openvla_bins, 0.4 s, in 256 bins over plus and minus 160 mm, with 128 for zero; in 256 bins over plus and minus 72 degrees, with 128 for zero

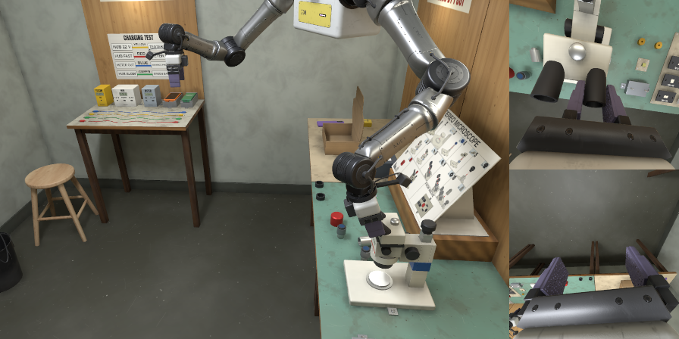R -303 -350 1432, 2 88 48, -2 -48 88, 94. L 296 141 902, 41 81 42, -10 50 -86, 31. Base. Camera 1587, -3 -87 -49

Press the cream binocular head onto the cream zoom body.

128 128 128 128 128 128 255 129 131 130 128 128 128 3 128 128 128
